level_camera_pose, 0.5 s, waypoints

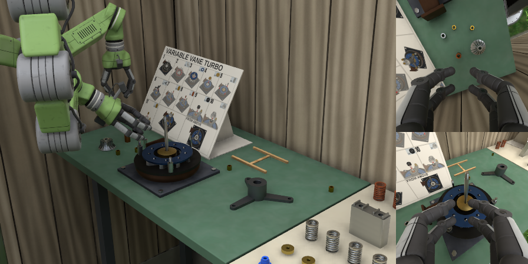R -181 629 1488, 78 62 13, 17 0 -99, 22, tips 18 -19 147, 18 19 147, -18 19 146, -18 -19 146. L -283 602 1742, 0 100 0, -97 -1 -26, 25, tips 19 21 147, 18 -20 147, -18 -21 147, -18 21 147. Base. Camera 773, -1 40 92, 100 3 0
R455657622578562513517500401022t500500500i500500500m500500500r500500500 L429651685500600500403499474025t500500500i500500500m500500500r500500500 B500500500

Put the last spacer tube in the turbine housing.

R475656597539592506517500401022i500499500r500499500 L450671674500600500423500564025
